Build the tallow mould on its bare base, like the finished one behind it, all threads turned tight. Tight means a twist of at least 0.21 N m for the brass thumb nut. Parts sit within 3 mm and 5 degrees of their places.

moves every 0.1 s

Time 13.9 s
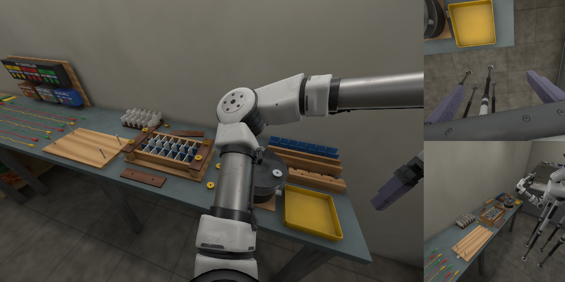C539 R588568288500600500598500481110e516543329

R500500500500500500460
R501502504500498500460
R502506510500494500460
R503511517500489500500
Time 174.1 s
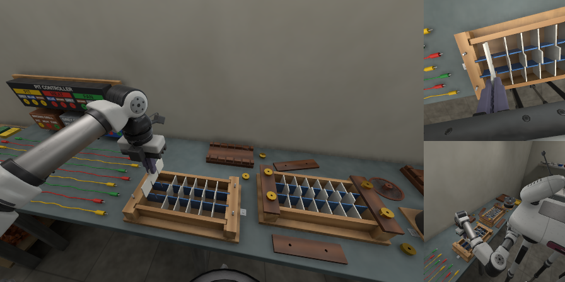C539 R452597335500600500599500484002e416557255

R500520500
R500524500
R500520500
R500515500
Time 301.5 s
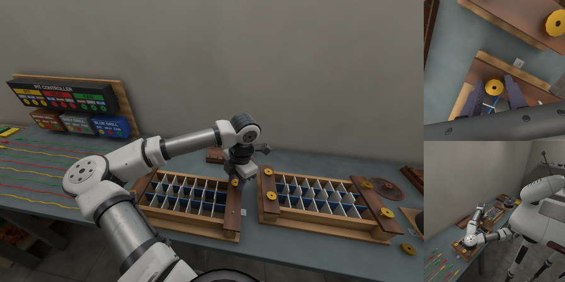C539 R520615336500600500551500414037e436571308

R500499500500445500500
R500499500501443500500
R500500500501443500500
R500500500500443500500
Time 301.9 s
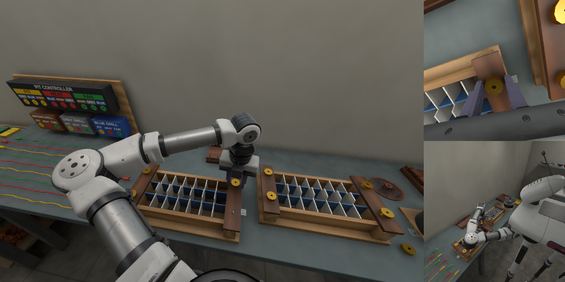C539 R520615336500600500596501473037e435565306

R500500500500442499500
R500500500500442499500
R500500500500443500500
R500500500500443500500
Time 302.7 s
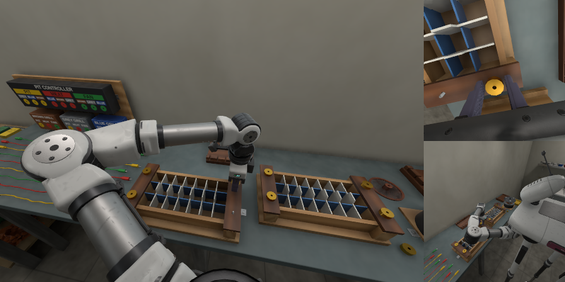C539 R519615336500600501509500600037e437551302

R500500500500442499500e500499499
R500500501500443500500e499503501
R500499500500443500500
R500500500500443500500e499504501
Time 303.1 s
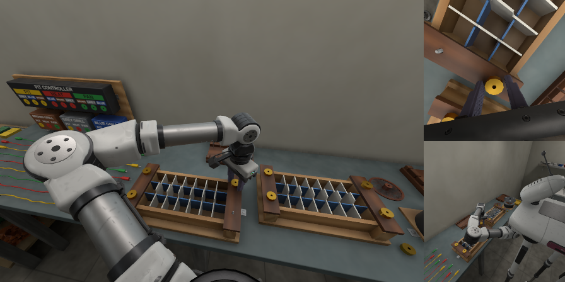C539 R520615337500600500441500581037e437551302

R500500500501443500500e499501500
R500500500501443500500e500498499
R500500500500442500500e501499500
R500500500500442500500e500498499
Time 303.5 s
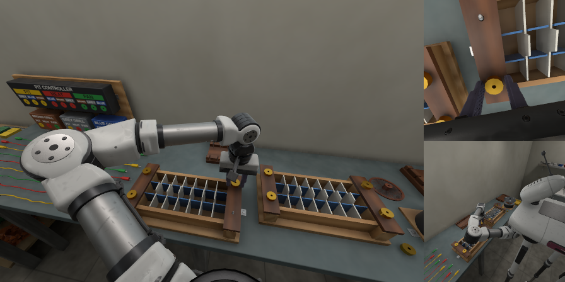C539 R519615336500600500400500501037e437551302

R500500500500443500500e499503501
R500500500500443500500e500500500
R500500500500443500500e500503501
R500500500500443500500e500501500
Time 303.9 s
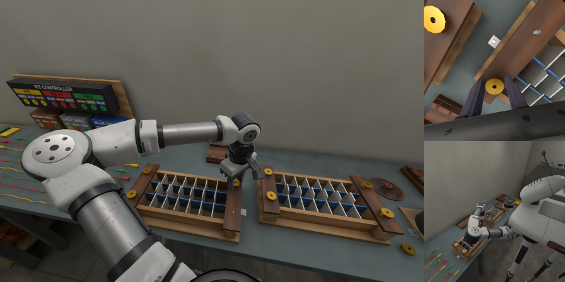C539 R519615336500600500431500428037e437551302

R500500500500443500500
R500500500500446500500e503485496
R500500500501465500500
R500500500500486500500
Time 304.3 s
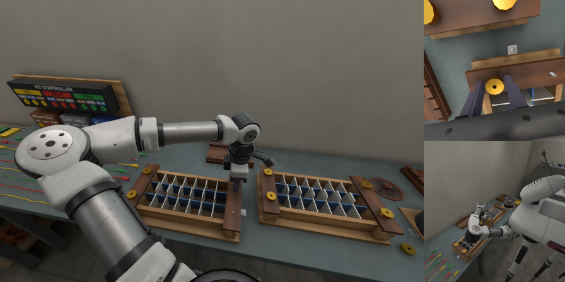C539 R520615336500600500491500400037e437547301

R499500500
hold
R500500500500501500463
hold
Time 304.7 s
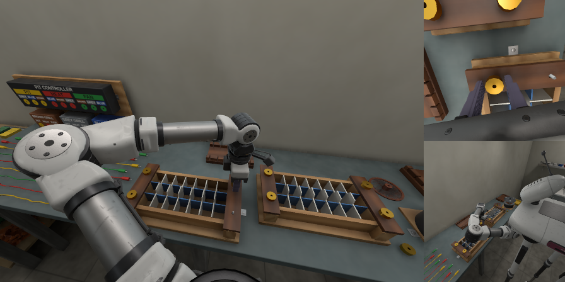C539 R519615336500600500496500400037e437547301

hold
hold
hold
hold
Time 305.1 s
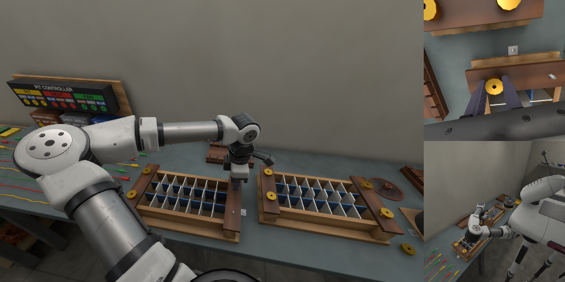C539 R520615336500600500495500400027e437547301

R500500500500503500500
R500500500500523500500
R500500500500544500500
R500500500500555500500
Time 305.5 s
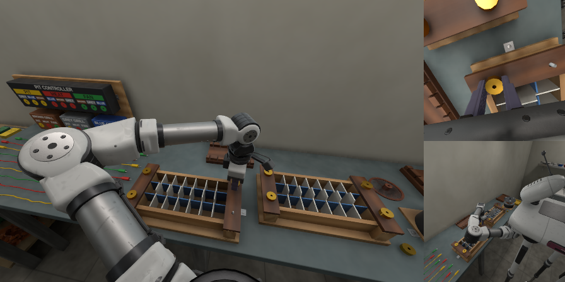C539 R519615336500600500465500406027e437550302

R500500500500557500500e496522506
R500500500500557500500
R500500500500557500500
R500500500500558500500
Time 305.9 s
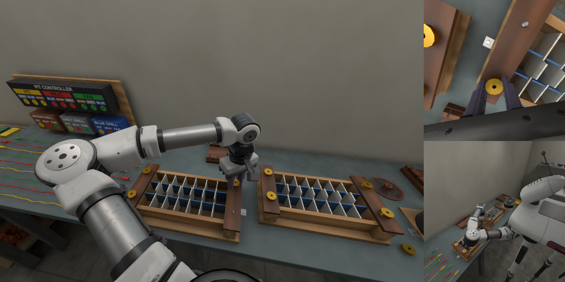C539 R519615336500600500408500461027e435558304

R500500500500558500500
R500500500500557500500
R500500500500557500500e500520505
R500500500500558500500
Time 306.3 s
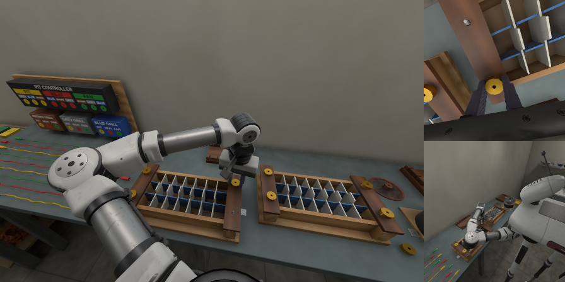C539 R519615336500600500409500542027e435565306

R500500500499558500500
R500500500500558500500
R500500500500557500500e500500500
R500500500500557500500e500495499
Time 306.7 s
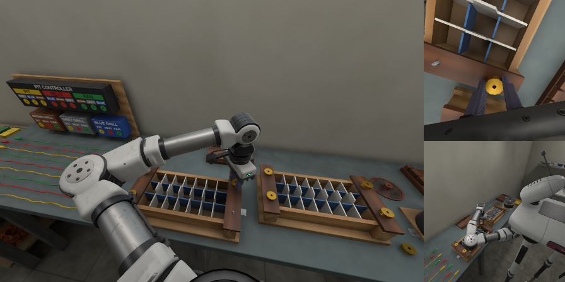C539 R519615336500600500469500595027e435570307

R500500500500557500500
R500500500500558501500e501500501
R500500500500558501500e499495499
R500500500500558500500
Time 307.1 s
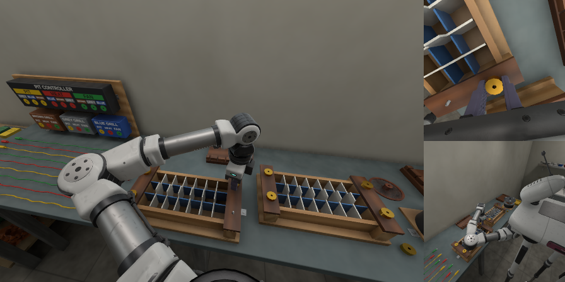C539 R520615336500600500549500587027e435569307

R500500500499557500500e500503501
R500500500500557501500e501494500
R500500500500557500500
R500500500500558500500
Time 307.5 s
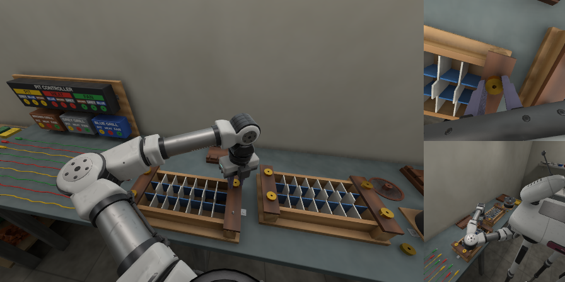C539 R519616336500600500597500524027e435570307

R500500500500558501500e501499501
R500500500500558501500e500492499
R500500500500557500500
R500500500500557501500
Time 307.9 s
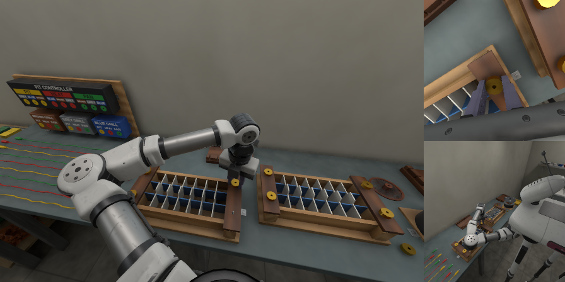C539 R519615336500600500583500445027e435570307

R500500500500554501500
R500500500500535500500
R500500500500514500500
hold
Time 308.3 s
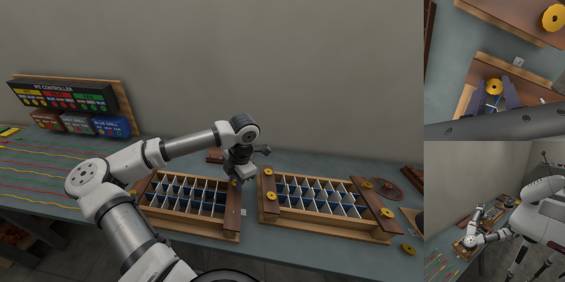C539 R519616336500600500545500411027e436574308

hold
R500500500500500500510
hold
hold
hold
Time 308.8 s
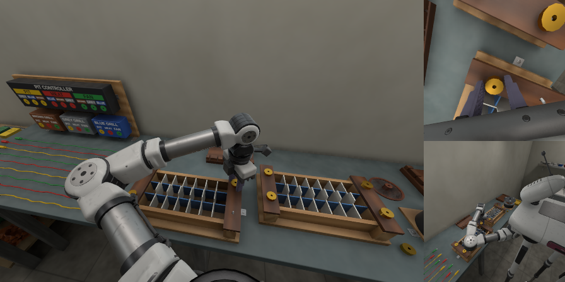C539 R519616336500600500545500411037e436574308

hold
hold
R500500500500496500500
R500500500500476500500
R500500500500455500500
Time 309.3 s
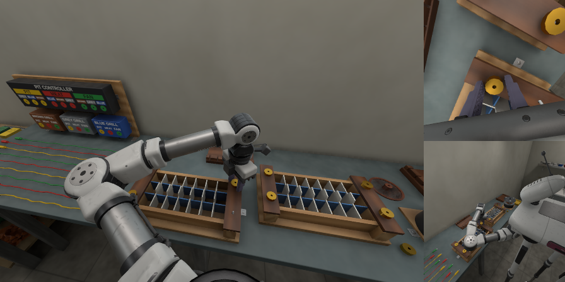C539 R519616336500600500556500417037e436573308

R500500500500444500500
R500500500500442500500
R500500500500442500500
R500500500500442500500
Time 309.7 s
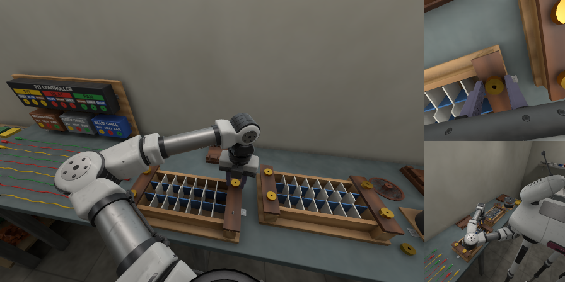C539 R519616336500600500599500484037e435567306

R500500500500442500500
R500500500500442500500e500478494
R500500500500441500500
R500500500500441500500
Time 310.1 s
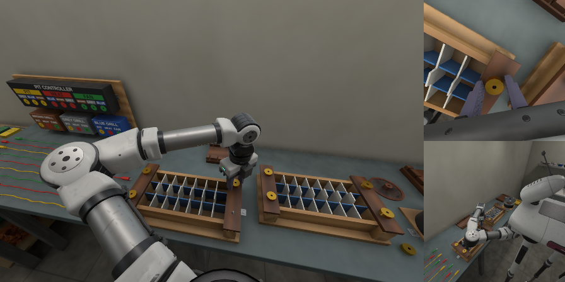C539 R519616336500600500578500563037e436559304

R500500500500442500500
R500499501501442500500
R500500500501442500500
R500500500501442500500e499497498
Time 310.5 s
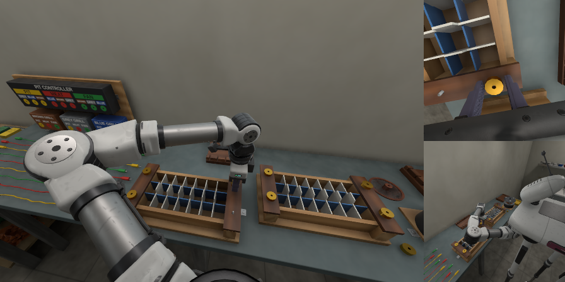C539 R520616336499600500506500600037e437550302

R500500500500442499500e499502499
R500500500500441499500e498504500
R500500500500441500500e499501500
R500500500500442500500
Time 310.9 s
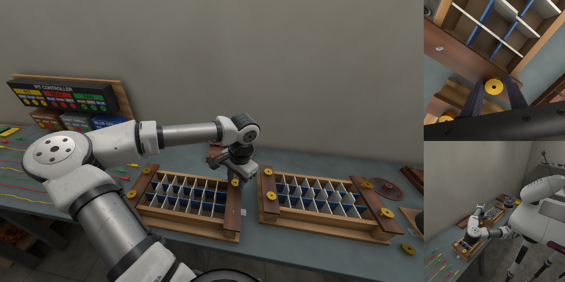C539 R520616336500600500429500571037e436551302

R500500500500442500500e500500500
R500499500500442500500e500499500
R500500500500442500500e500502501
R500500500500441501500e499500500
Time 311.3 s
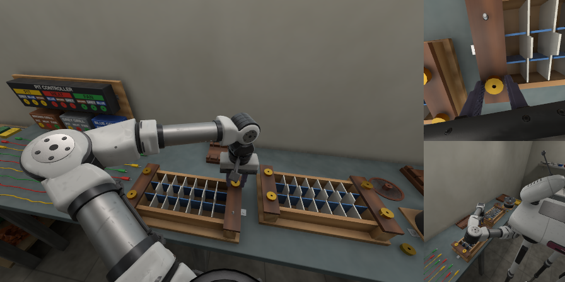C539 R519616336500600500400500496037e437550302

R500500500501441500500e501499500
R500500500501442500500e500503501
R500500500500442500500
R500500500500446500500e502495499
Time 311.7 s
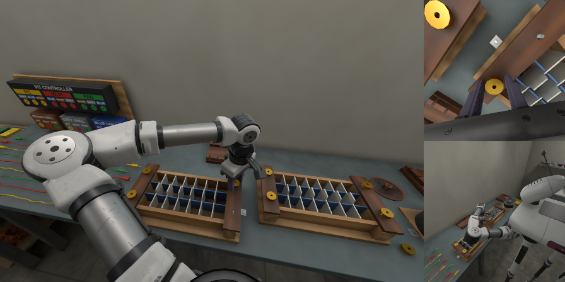C539 R520616336500600500429500430037e437550302

R500500500500465500500
R500500499500486500500
R500500500
hold
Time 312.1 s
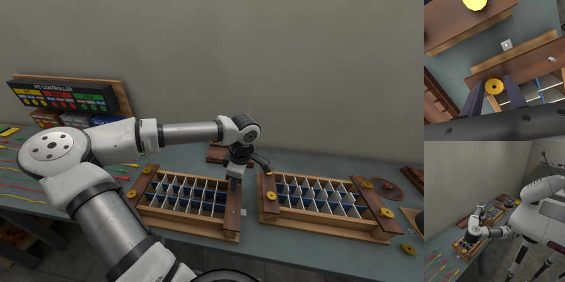C539 R520615336500600500464500407037e437549301

R500500500500500500463
Re499504501
hold
hold
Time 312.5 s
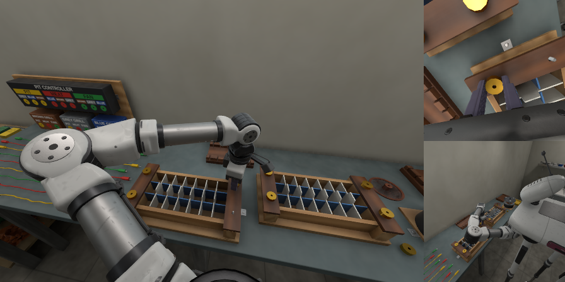C539 R520615336500600500464500407027e437550302

hold
hold
R500500500500504500500
R500500500500524500500
R500500500500545500500
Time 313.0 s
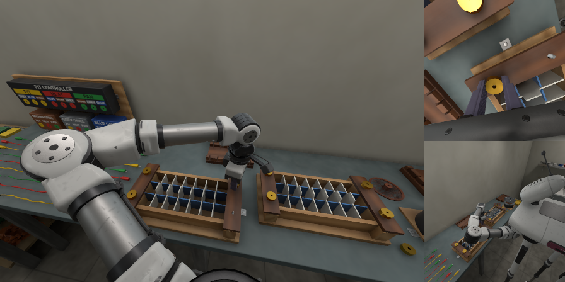C539 R519615336500600500452500412027e436551302

R500500500500556500500
R500500500499558500500
R500500500499558500500
R500501500500558500500e499521506
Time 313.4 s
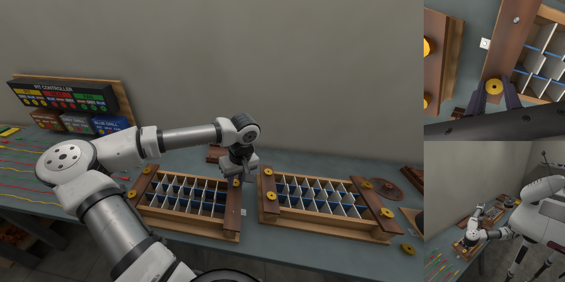C539 R519615336500600500403500475027e435559304

R500501500500559500500
R500501500500559500500
R500500500500558501500
R500500500500558501500
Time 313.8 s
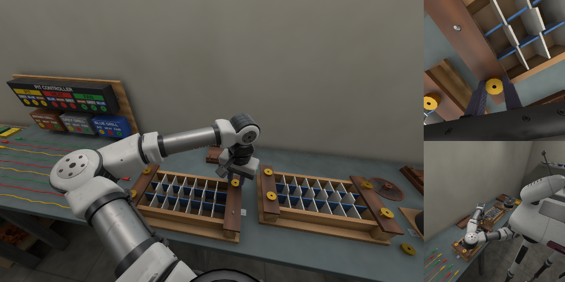C539 R519616336500600500416500555027e435566306

R500500500500558501500e501518505
R500500500500559501500e503513505
R500500500500559501500e500497500
R500500500500558500500
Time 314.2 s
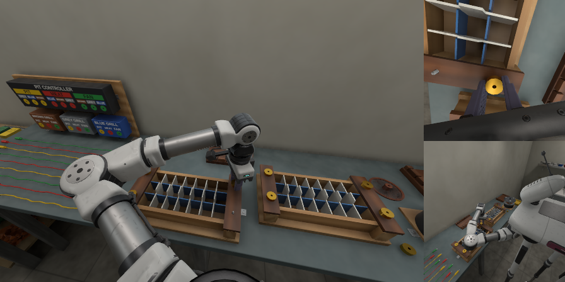C539 R520616336500600500485500599027e435570307

R500501500500558501500
R500501500500559501500e499495499
R500501500499559500500
R500501500499558500500
